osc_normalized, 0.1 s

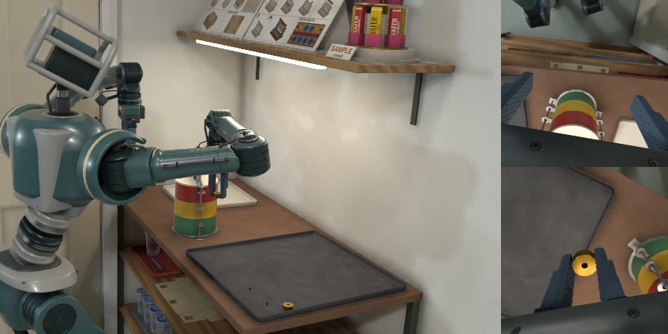R 400 -196 189, 0 -2 -100, -33 94 -2, 24. L 281 72 296, -1 1 -100, 43 90 0, 110. Base. Camera -782 -1447 725, 70 67 -26, 70 -71 5

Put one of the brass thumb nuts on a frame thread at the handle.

[0.047, 0.128, 0.058, 0.005, -0.003, 0.115, 0.65, 0.000, 0.000, 0.000, 0.000, 0.000, 0.000, -1.00, 0.000, 0.000, 0.000]
